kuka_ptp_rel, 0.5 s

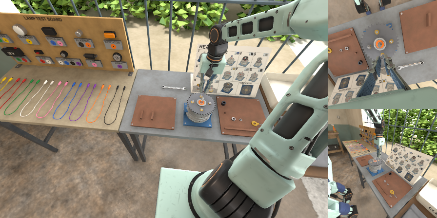R joints 41 40 54 103 -38 58 -151, 514 -8 174, -1 0 -100, 0 100 0, 12. Torso joints 414. Base. Camera -7 143 710, 57 6 -82, 11 -99 0

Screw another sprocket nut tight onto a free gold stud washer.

PTP_REL {A1 -0.81, A2 0.81, A3 -0.80, A4 0.35, A5 -1.12, A6 -1.02, A7 0.51}
GRIP(9.8)
